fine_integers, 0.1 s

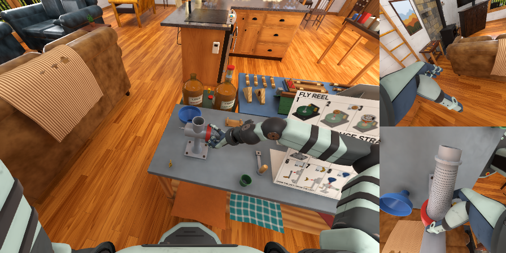R 513 -91 173, 73 64 -22, -35 9 -93, 70, tips 11 -1 105, 20 82 106, 5 82 105, -8 34 49. L 406 444 571, 40 28 -87, 57 -82 0, 81, tips 13 10 103, 18 -89 104, 3 -89 105, -11 -90 102. Base. Head 0 50. Camera 130 0 680, 64 0 -77, 0 -100 0
51334,-9119,17273,-15130,9852,-3912,7031,1088,-56,10507,1992,8232,10641,523,8238,10546,-800,3385,4918,40597,44412,57111,-27685,-8621,-7237,8060,1260,1029,10332,1776,-8899,10427,333,-8948,10526,-1057,-9013,10209,0,0,0,1,8718

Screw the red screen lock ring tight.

51476,-9127,17222,-15513,12709,-756,5577,1688,3744,10107,1900,6549,10839,542,6375,10451,-800,3486,4718,40646,44402,57092,-27688,-8626,-7214,8060,1259,1026,10333,1776,-8897,10428,333,-8946,10526,-1057,-9014,10208,-11,1,-1,10,8718
